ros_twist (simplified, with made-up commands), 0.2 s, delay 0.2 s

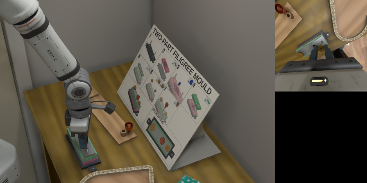R 294 -245 90, 0 0 -100, -87 -49 0, 23. Base. Camera -438 -882 1093, 65 40 -65, 52 -86 0

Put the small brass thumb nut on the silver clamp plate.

twist: {linear: {x: 0.000, y: 0.001, z: -0.004}, angular: {x: 0.00, y: 0.00, z: 0.00}}
gripper: {position: 0.000}
cmd_vel: {linear: {x: 0.000, y: 0.000}, angular: {z: 0.00}}
